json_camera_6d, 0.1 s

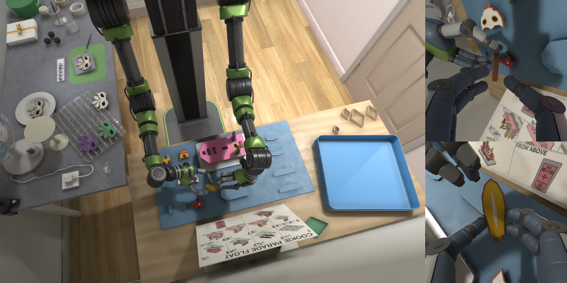R -22 197 1076, 74 53 42, -48 85 -22, 22, tips 0 -20 145, 12 20 147, -12 18 146. L 41 185 1029, -76 38 53, 65 51 57, 20, tips 0 19 146, 12 -18 147, -12 -18 147. Base. Camera 1172, -1 -39 -92
{"right": {"position": [-0.022, 0.197, 1.076], "rotation": [0.473, 0.043, -0.880, -0.480, 0.850, -0.217], "gripper": 0.022, "thumb": [0.000, -0.020, 0.145], "index": [0.012, 0.020, 0.147], "middle": [-0.012, 0.018, 0.146]}, "left": {"position": [0.041, 0.185, 1.029], "rotation": [0.050, -0.772, 0.634, 0.651, 0.506, 0.566], "gripper": 0.020, "thumb": [0.000, 0.019, 0.146], "index": [0.012, -0.018, 0.147], "middle": [-0.012, -0.018, 0.147]}, "base": [0.000, 0.000, 0.000]}

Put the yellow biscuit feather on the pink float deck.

{"right": {"position": [-0.022, 0.198, 1.076], "rotation": [0.473, 0.043, -0.880, -0.481, 0.850, -0.217], "gripper": 0.008, "thumb": [0.000, -0.016, 0.144], "index": [0.012, 0.016, 0.146], "middle": [-0.012, 0.016, 0.145]}, "left": {"position": [0.039, 0.186, 1.030], "rotation": [0.046, -0.770, 0.637, 0.653, 0.506, 0.564], "gripper": 0.020, "thumb": [0.000, 0.018, 0.146], "index": [0.012, -0.017, 0.147], "middle": [-0.012, -0.018, 0.147]}, "base": [0.000, 0.000, 0.000]}
